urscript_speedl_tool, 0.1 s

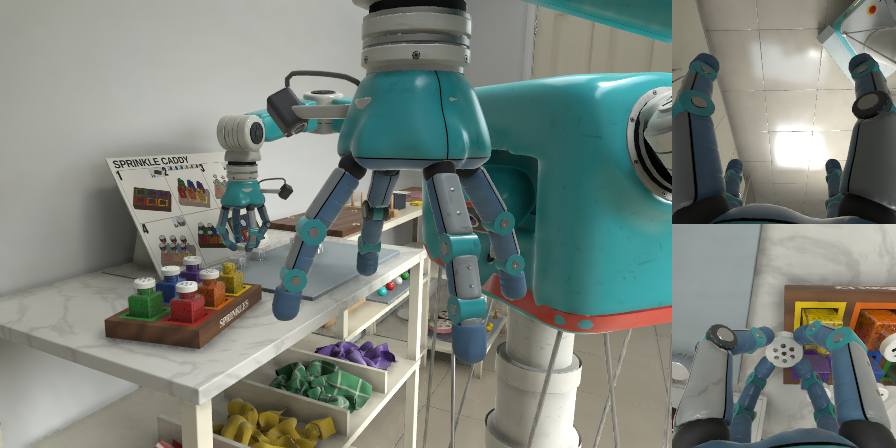R -177 224 980, 1 100 0, -85 1 -52, 28, tips 0 -21 122, 20 0 122, 0 21 122, -21 0 122. L 44 96 297, 0 100 0, -27 0 96, 126, tips 0 73 123, 73 0 123, 0 -73 123, -73 0 123. Base. Camera 335, 0 18 98, 100 -1 0

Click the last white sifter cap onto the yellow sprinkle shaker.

speedl(in_tool([0.053, 0.100, -0.005, 0.00, 0.00, 0.00]), a=5) # right
rq_move(228) # right
set_thumb([0.000, 0.000, 0.000]) # right
set_index([0.000, 0.000, 0.000]) # right
set_middle([0.000, 0.000, 0.000]) # right
set_ring([0.000, 0.000, 0.000]) # right
speedl(in_tool([0.000, 0.000, 0.000, 0.00, 0.00, 0.00]), a=5) # left
rq_move(0) # left
set_thumb([0.000, 0.000, 0.000]) # left
set_index([0.000, 0.000, 0.000]) # left
set_middle([0.000, 0.000, 0.000]) # left
set_ring([0.000, 0.000, 0.000]) # left
set_base([0.000, 0.000, 0.00])
